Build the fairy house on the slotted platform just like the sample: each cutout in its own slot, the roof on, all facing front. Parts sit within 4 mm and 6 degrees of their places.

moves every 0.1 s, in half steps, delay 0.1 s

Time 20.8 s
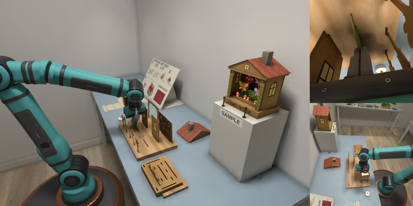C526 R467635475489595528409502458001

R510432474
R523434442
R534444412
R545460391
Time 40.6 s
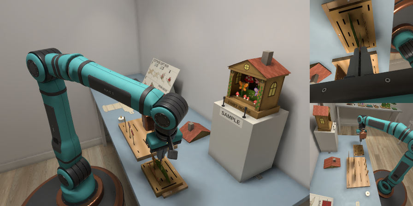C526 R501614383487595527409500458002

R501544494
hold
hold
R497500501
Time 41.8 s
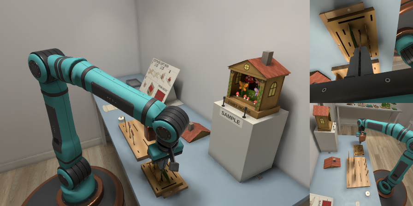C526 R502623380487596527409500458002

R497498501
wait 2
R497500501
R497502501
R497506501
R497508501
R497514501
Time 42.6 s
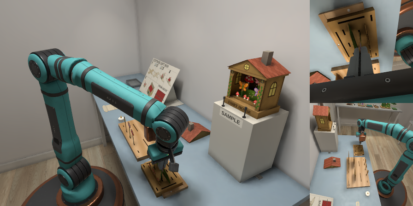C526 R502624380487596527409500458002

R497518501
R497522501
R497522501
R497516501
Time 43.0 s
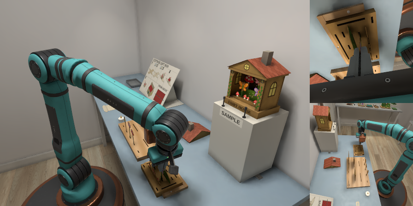C526 R502627381487596527409500458002

hold
hold
hold
hold
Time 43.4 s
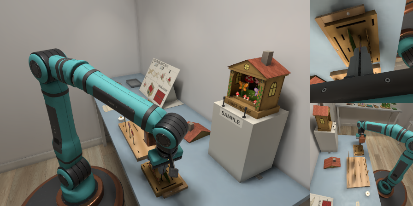C526 R502629381487596527409500458002

R498496499500500500513
hold
hold
R497498501
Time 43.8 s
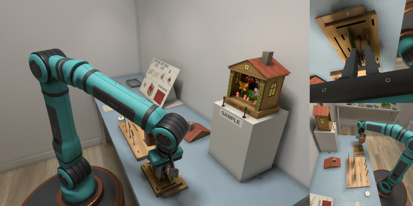C526 R502629381487596527409500458015

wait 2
R497480501
R496460505
R485442522
R472438546
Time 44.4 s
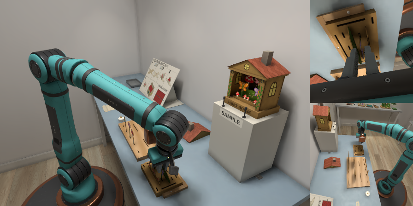C526 R501626381487595527409500458015

R454446575
R440460600
R431472614
R428480621
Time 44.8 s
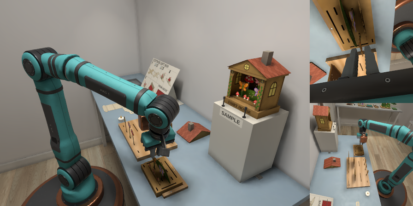C526 R495618393487596527409500458015

R427484623
R427486623
R427488623
R427490623
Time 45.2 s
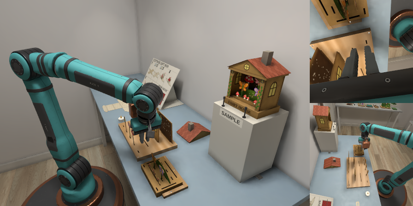C526 R483616412487596526409500458015

R430494617
R434496608
R448502588
R461508565
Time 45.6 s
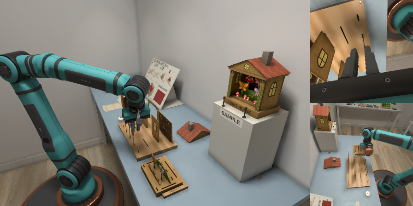C526 R472615431487596526409500458015

R478508538
hold
R496500505
hold
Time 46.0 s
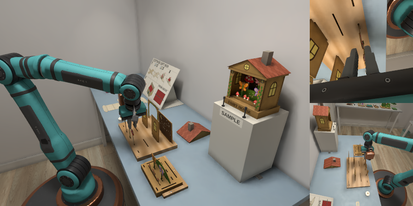C526 R469617437487596526409500458015

hold
hold
hold
R499500497
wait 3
R498508499
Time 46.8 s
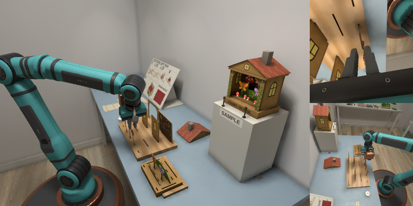C526 R469617437487596527409500458015

R498518499
R498528499
R496534498
R496534498
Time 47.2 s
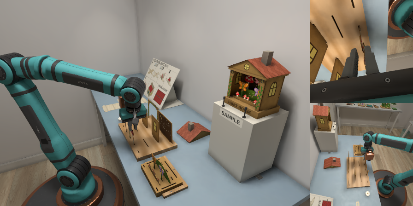C526 R469620437487595527409500458015

R498530499
R498520499
hold
hold
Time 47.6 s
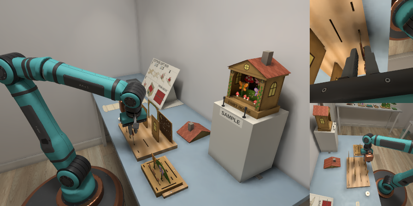C526 R469625437487595527409500458015

R498498499501500498485
hold
hold
hold
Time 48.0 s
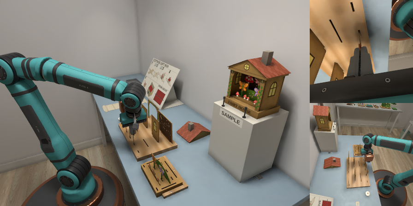C526 R469625437488595527409500458001

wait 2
R498482499
R502468496
R512454484
R530452465
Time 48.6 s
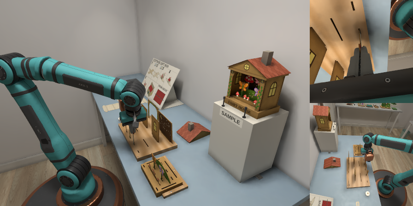C526 R469623437488595527409501458001

R554456441
R572462421
R585468408
R591474399
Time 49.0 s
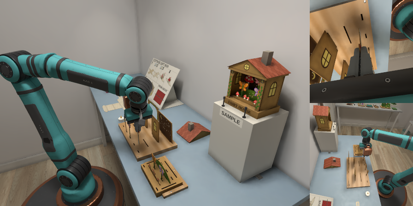C526 R478615428488595527409501458001

R592480397
R591486399
R587502404
R577518415
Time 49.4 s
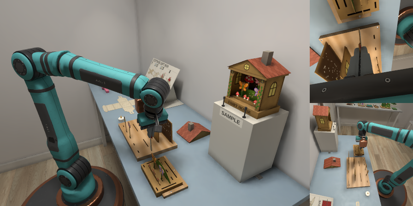C526 R491613414488595528409501458001

R553532439
R530538465
R509530486
R502516496
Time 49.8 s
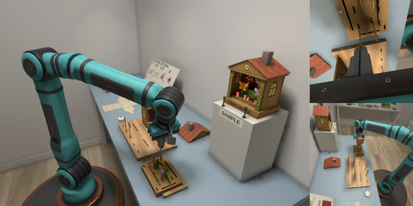C526 R502618402488595528409500458001

hold
hold
R497498501
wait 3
R496496503
hold
hold
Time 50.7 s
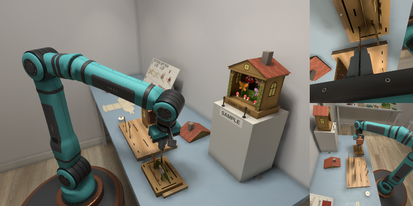C526 R502619402488595527409501458001

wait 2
R497500501
R497502501
R497506501
R497510501
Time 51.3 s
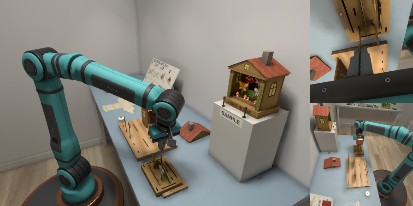C526 R502619402488595527409501458001

R497514501
R498518499
R498522499
R497522501
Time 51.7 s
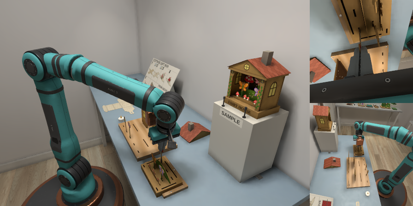C526 R502622402488595527409501458001

R497516501
hold
hold
hold
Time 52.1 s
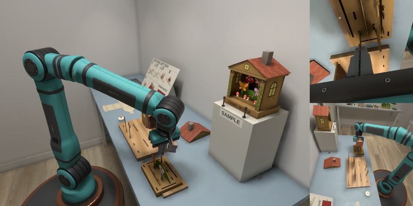C526 R502625402488595527409500458001

R497498501
hold
R497498501500500500514
hold
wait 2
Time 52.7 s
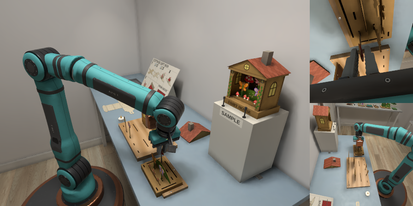C526 R502625402488595527409500458015

hold
hold
R497480501
R496462505
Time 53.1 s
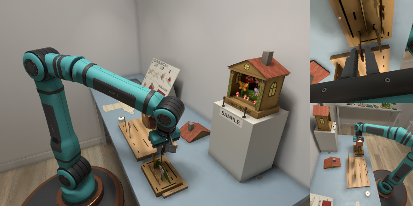C526 R502625402488595527409500458015

R483446518
R467442538
R445452565
R429466586
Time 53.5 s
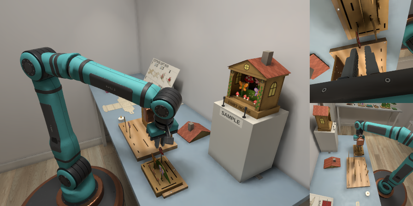C526 R499617405488595527409500458015

R418478600
R413484605
R411488606
R410492608
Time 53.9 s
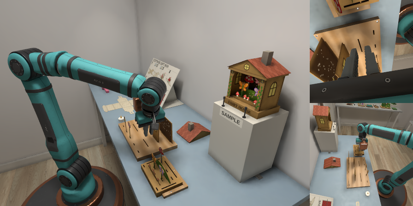C526 R487614421488596527409500458015

R410494608
R412496607
R415498601
R423502594
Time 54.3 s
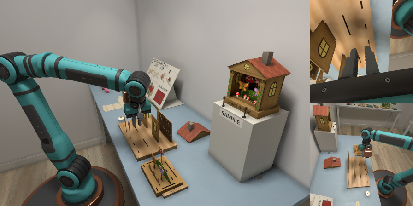C526 R473613438488596527409500458015

R436508576
R454512556
R472510531
hold
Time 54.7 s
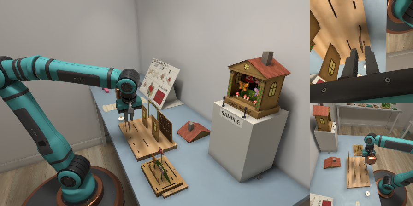C526 R463615450488596527409500458015

R496500505
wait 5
R499500497
hold
hold
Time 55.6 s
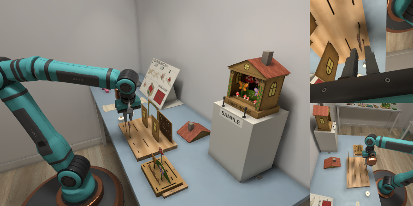C526 R462615451488595527409500458015

hold
R498508499
R498520499
R498530499
R498534499
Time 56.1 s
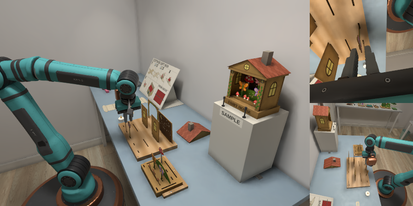C526 R462617451488595527409500458015

R500534500
R498530499
R498522499
hold
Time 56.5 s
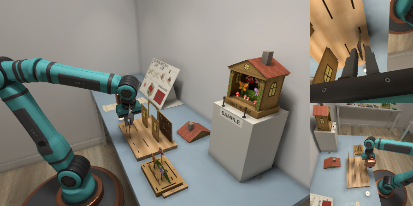C526 R462622451488595527409500458015

hold
R498498499500500500485
hold
hold
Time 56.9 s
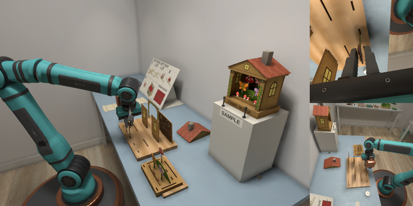C526 R462624451488595527409500458012

hold
hold
hold
R498482499
R501464498
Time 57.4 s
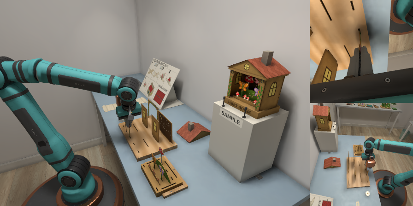C526 R462624451488595527409500458001

R509444486
R521432470
R539428445
R554430422
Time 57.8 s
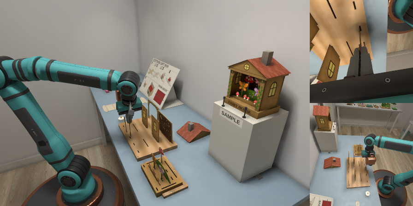C526 R464617450488595527409500457001

R569436404
R575442396
R578448391
R579452389
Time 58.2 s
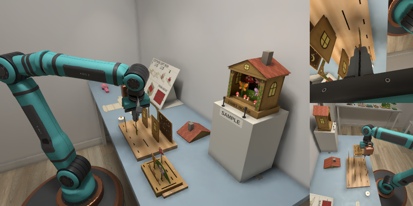C526 R475605434488595528409501458001

R579456389
R581458388
R581464388
R582470386
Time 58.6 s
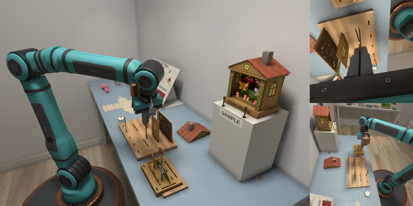C526 R488598417488595528409500458001

R582480386
R580496390
R566534407
R548572432
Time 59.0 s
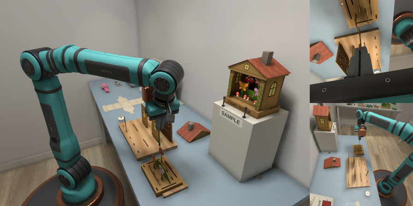C526 R502595398487595528409500458001

R525600461
R510608483
R502592496
R497568501
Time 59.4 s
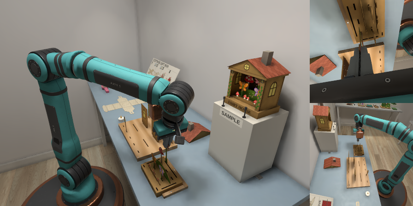C526 R507611392487595528409500458001

R497540501
hold
hold
hold
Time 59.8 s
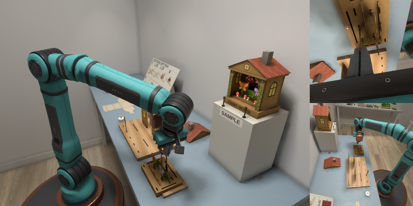C526 R507618392487595527409500458001

hold
hold
hold
R497496501
R496496503
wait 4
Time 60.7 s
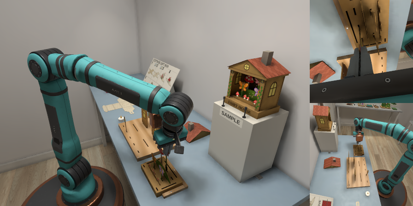C526 R507618392487595527409500458001

R498500499
R498502499
R498506499
R497508501
R497514501
R497518501
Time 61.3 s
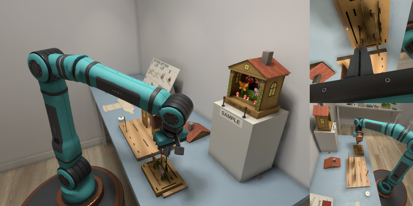C526 R507619392487595527409500458001

R497522501
R497522501
hold
R497508501
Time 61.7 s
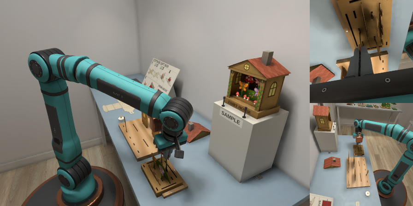C526 R507622392487595527409500458001

hold
hold
hold
R497496501500500500514
